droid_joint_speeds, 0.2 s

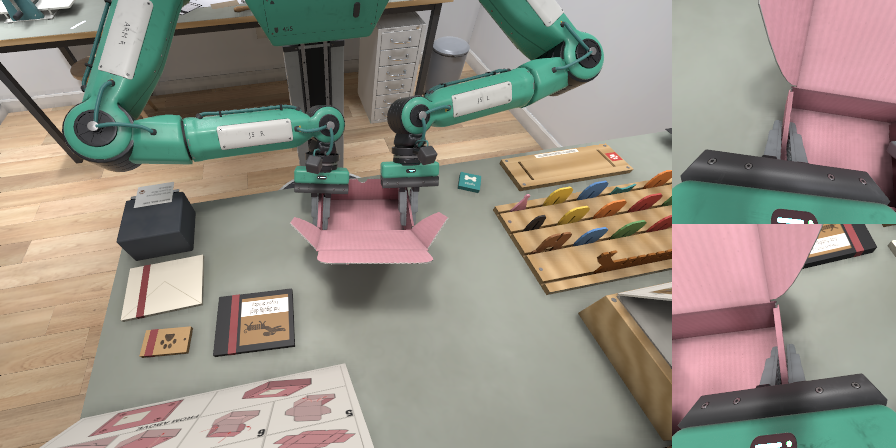R joints 58 26 -100 118 22 -98 105, 465 -74 19, 54 -16 -83, -17 -98 9, 10. L joints 49 40 -85 122 17 -80 73, 503 110 37, 58 -7 -81, -19 -98 -5, 8. Torso joints 700. Base. Camera 881 -108 579, -59 10 -80, 19 98 -2

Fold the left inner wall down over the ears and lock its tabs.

[0.00, 0.00, 0.00, 0.00, 0.00, 0.00, 0.00, 0.92, -0.04, -0.03, -0.05, -0.10, -0.06, 0.04, 0.02, 0.92, -0.002, 0.000, 0.000, 0.00]
